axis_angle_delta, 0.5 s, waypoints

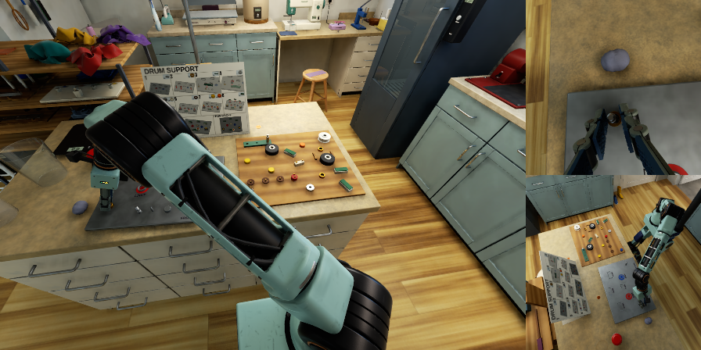R 461 566 42, -4 47 -88, 99 11 1, 21. Base. Camera -2 123 611, 66 -10 -74, -15 -99 0

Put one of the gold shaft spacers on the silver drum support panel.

position: 0.0 0.0 -0.1; rotation: -0.28 0.28 0.92 0.9; gripper: 3.6
base: 0.0 0.0 0.0
